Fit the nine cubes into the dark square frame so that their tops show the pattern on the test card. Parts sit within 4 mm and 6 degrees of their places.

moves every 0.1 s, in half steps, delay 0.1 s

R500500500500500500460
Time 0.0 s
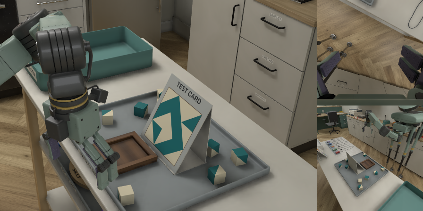C532 R470634414507600501582495443120e437602494

R500500502500504500460
R500502502498512502460
R503504506496524503460
R503506508495538505460
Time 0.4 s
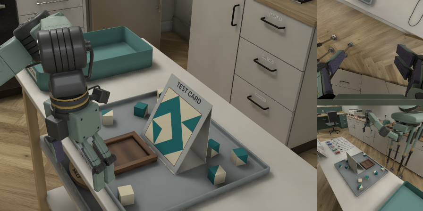C532 R470634415506600500578495438102e437603494

R504508512495550507460
R506510513495556509464e506526511
R508512515495558509500e501516510
R509514519495558509500e497506509
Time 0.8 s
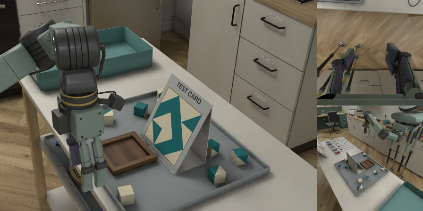C532 R471636418499600495545496411061e439610497

R511516521498558510500e499506506
R511518523499558510500e498500502
R512522525499560510500e500504502
R512522527501558510500e498498500
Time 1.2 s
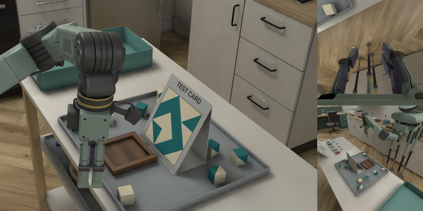C532 R473640422490599496508496400052e439611498

R512524528501558510500e502500498
R513528530503560510500e500496498
R515532532503560508500e502498498
R515532534505560507500e497492496
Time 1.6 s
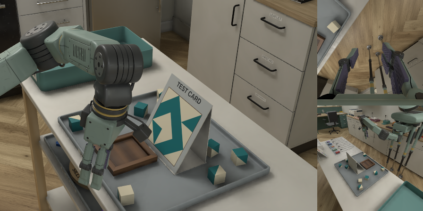C532 R476645428482598503465497407052e439611498

R514534538507560507500e499494496
R514532538507558507500e502500498
R513532536507558507500e496490499
R511532535509558505500e496494501
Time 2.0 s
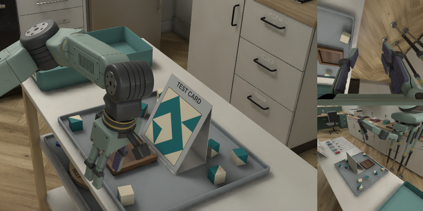C532 R480654437480596518424497435052e438609498

R511530533509560505500e501506504
R511530531509560505500e495494505
R508528529510560502500e487482506
R506524527510560501500e486490512
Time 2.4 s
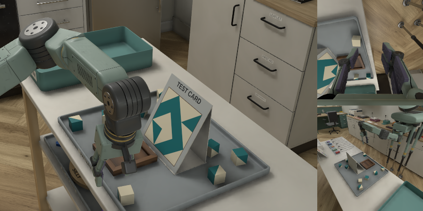C532 R482660444489594532403498474052e437608499

R504524526510560499500
R504524526510560499500
R504520524510560499500
R501518522510558497500
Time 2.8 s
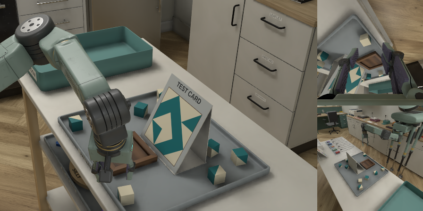C532 R483665449504592540401499513052e435609502

R499518520510558497500
R501518520509560495500
R501516518509558495500
R498514516507558493500
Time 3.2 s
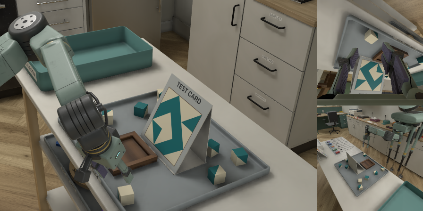C532 R483669454528588539420499560052e427610512

R498510516505558493500e452536556
R496510517505560491500e444548561
R498510514505554491500
R498506512505544493500
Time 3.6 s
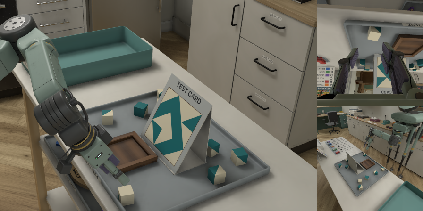C532 R482671457546584528448500585052e418616521

R499504508503534495500
R499502504501522496500
R500502502500510498500
hold
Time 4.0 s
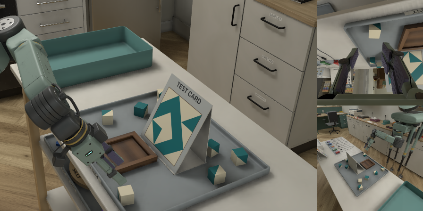C532 R482672459555582518469500595052e408621528

hold
R498502502500500500500
R499514506
R502526512
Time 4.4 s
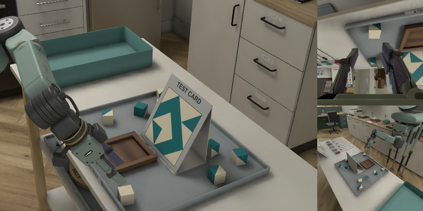C532 R482672459555582518469500595052e408621528

R504540516498500500500
R505554518
R506556513
R507548507e505530503
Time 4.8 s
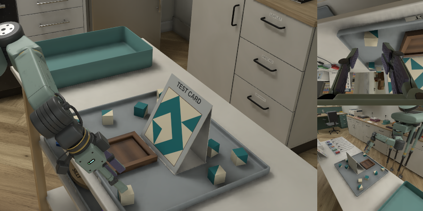C532 R483682462554582517469501595052e406625530

R507540503e507528503
R505532503500500502460
R504522501500500502460
R502512500500500500460
